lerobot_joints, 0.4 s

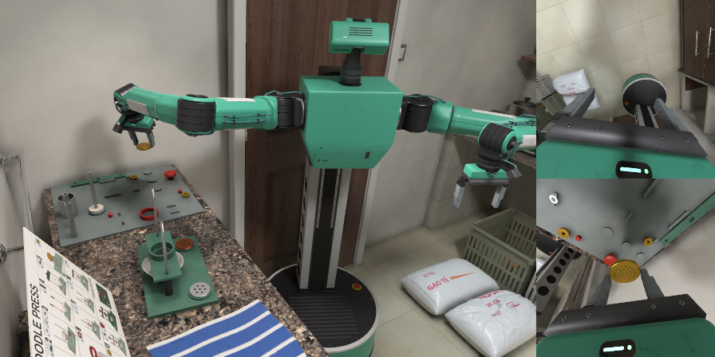R joints 107 36 83 105 60 71 -122, 24 -732 195, -34 8 -94, -26 -97 1, 55. L joints 84 68 -72 126 95 -101 58, 448 317 188, 0 0 -100, 0 -100 0, 110. Torso joints 684. Base. Camera 1448 -392 814, -88 7 -47, 7 100 3
{"right_j1.pos": 107.3, "right_j2.pos": 36.2, "right_j3.pos": 83.0, "right_j4.pos": 104.8, "right_j5.pos": 60.4, "right_j6.pos": 71.2, "right_j7.pos": -122.5, "right_grip.pos": 50, "left_j1.pos": 84.1, "left_j2.pos": 68.1, "left_j3.pos": -72.3, "left_j4.pos": 125.9, "left_j5.pos": 95.5, "left_j6.pos": -101.3, "left_j7.pos": 58.1, "left_grip.pos": 100, "t1.pos": 684.3, "forward.pos": 0.0, "left.pos": 0.0, "turn_left.pos": 0.0}

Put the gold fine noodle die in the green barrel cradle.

{"right_j1.pos": 103.9, "right_j2.pos": 26.1, "right_j3.pos": 82.6, "right_j4.pos": 104.5, "right_j5.pos": 58.2, "right_j6.pos": 82.4, "right_j7.pos": -104.0, "right_grip.pos": 41, "left_j1.pos": 84.1, "left_j2.pos": 68.2, "left_j3.pos": -72.3, "left_j4.pos": 126.0, "left_j5.pos": 95.4, "left_j6.pos": -101.1, "left_j7.pos": 58.1, "left_grip.pos": 100, "t1.pos": 685.5, "forward.pos": 0.0, "left.pos": 0.0, "turn_left.pos": 0.0}
